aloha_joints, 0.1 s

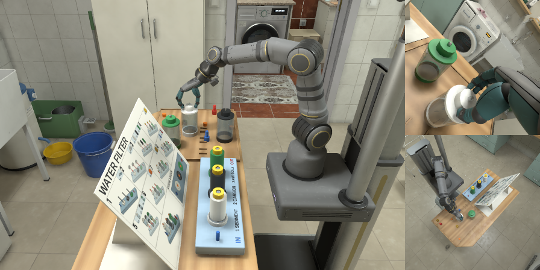R joints -18 9 -52 102 36 44 -49, 484 -169 136, 0 0 -100, 100 -3 0, 39, tips 13 15 104, 20 66 105, 5 67 105. Torso joints 458. Base. Camera 408 883 684, 2 -84 -55, -100 -2 0
[-0.319, 0.150, -0.901, 1.782, 0.621, 0.775, -0.860, 0.48, 0.013, 0.015, 0.104, 0.020, 0.066, 0.105, 0.005, 0.067, 0.105, 0.458, 0.000, 0.000, 0.000]

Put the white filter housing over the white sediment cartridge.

[-0.319, 0.149, -0.899, 1.790, 0.623, 0.766, -0.860, 0.41, 0.013, 0.016, 0.104, 0.020, 0.061, 0.105, 0.005, 0.062, 0.105, 0.458, 0.000, 0.000, 0.000]
